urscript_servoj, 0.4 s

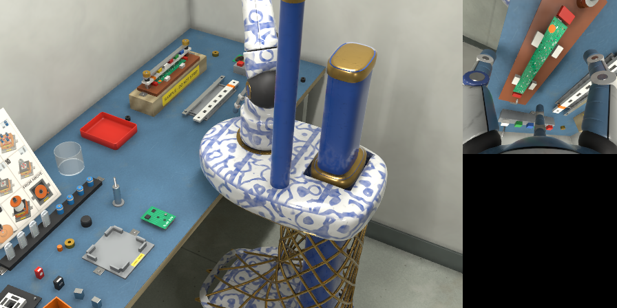R joints 46 31 -20 137 63 19 -124, 226 -279 58, 13 -1 -99, 99 1 13, 142, tips 0 -82 147, 71 41 147, -71 41 147. Torso joints 579. Base. Camera -530 1265 1275, 37 -67 -64, -87 -48 0
servoj([0.7965, 0.5468, -0.3546, 2.3958, 1.0935, 0.3302, -2.1633])
rq_move(0)
set_thumb([0.000, -0.082, 0.147])
set_index([0.071, 0.041, 0.147])
set_middle([-0.071, 0.041, 0.147])
set_torso([0.579])
set_base([0.000, 0.000, 0.0000])

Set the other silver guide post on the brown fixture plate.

servoj([0.7491, 0.5484, -0.4387, 2.3211, 0.9278, 0.4166, -2.1274])
rq_move(43)
set_thumb([0.000, -0.065, 0.146])
set_index([0.057, 0.033, 0.146])
set_middle([-0.057, 0.033, 0.146])
set_base([0.000, 0.000, 0.0001])
